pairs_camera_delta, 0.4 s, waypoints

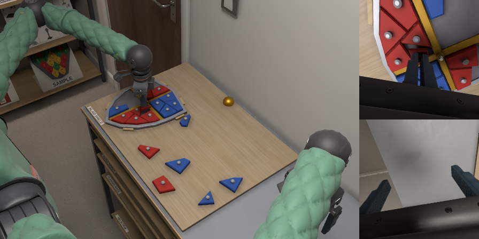R 295 212 939, 1 71 70, -59 -56 58, 110. L -135 -65 1520, 1 71 70, 8 -70 71, 6. Base. Camera 1084, -1 -71 -70

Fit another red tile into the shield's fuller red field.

R: position x=+0 y=+0 z=+0 rotation rx=+0.0 ry=-0.1 rz=+0.2 | L: position x=+0 y=+2 z=+3 rotation rx=+0.1 ry=+0.0 rz=-0.2 grip=-6 | base forward=+0 left=+0 turn_left=+0.0
